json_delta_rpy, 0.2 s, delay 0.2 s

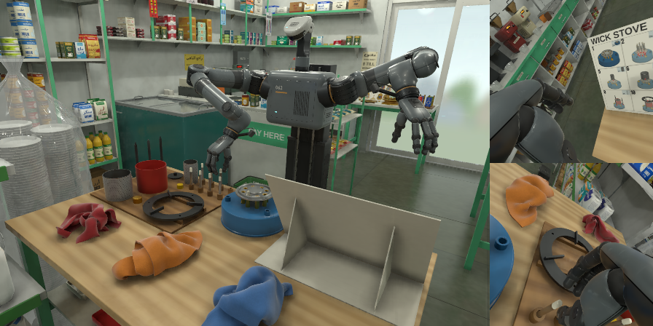R 512 -106 138, 0 0 -100, 94 -34 0, 24, tips 17 27 123, 25 67 125, 6 67 124, -13 40 67. L 399 522 332, 0 0 -100, -70 -71 0, 96, tips 17 13 122, 29 -106 123, 6 -107 125, -18 -107 121. Camera 1417 636 579, -78 -53 -33, -57 82 2

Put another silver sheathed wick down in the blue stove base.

{"right": {"position": {"x": -0.3, "y": 0.0, "z": -9.3}, "grip": 0.09, "thumb": {"thumb_x": 0.1, "thumb_y": 3.1, "thumb_z": 0.0}, "index": {"index_x": -0.4, "index_y": -4.1, "index_z": 0.1}, "middle": {"middle_x": 0.0, "middle_y": -4.1, "middle_z": 0.1}}, "left": {"position": {"x": 0.1, "y": 0.0, "z": 0.0}}}
